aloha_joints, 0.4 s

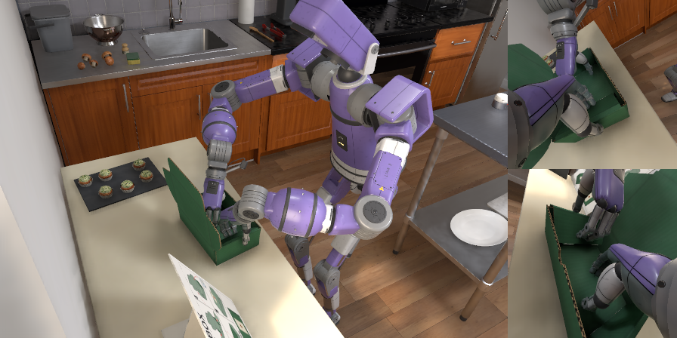R joints 85 37 -83 98 55 -48 19, 514 -34 867, 1 0 -100, 68 73 1, 54, tips 12 9 124, 21 77 125, 4 79 125, -12 80 122. L joints 80 35 -60 86 85 -75 -44, 507 94 906, -4 11 -99, -9 99 11, 43, tips 15 -18 124, 21 -75 125, 4 -76 126, -12 -76 122. Torso joints 458. Base. Camera 947 782 1772, -46 -65 -60, -84 54 5
[1.396, 0.614, -1.054, 1.498, 1.485, -1.305, -0.767, 0.44, 0.015, -0.018, 0.124, 0.021, -0.075, 0.125, 0.004, -0.076, 0.126, -0.012, -0.076, 0.122, 1.489, 0.649, -1.450, 1.717, 0.962, -0.830, 0.339, 0.57, 0.012, 0.009, 0.124, 0.021, 0.077, 0.125, 0.004, 0.079, 0.125, -0.012, 0.080, 0.122, 0.458, 0.000, 0.000, 0.000]

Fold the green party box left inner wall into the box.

[1.505, 0.525, -1.189, 1.453, 1.364, -1.423, -0.654, 0.43, 0.015, -0.018, 0.124, 0.021, -0.076, 0.126, 0.004, -0.075, 0.125, -0.012, -0.076, 0.122, 1.468, 0.647, -1.459, 1.701, 0.949, -0.807, 0.336, 0.41, 0.015, 0.017, 0.124, 0.021, 0.079, 0.125, 0.004, 0.080, 0.125, -0.012, 0.081, 0.122, 0.458, 0.000, 0.000, 0.000]
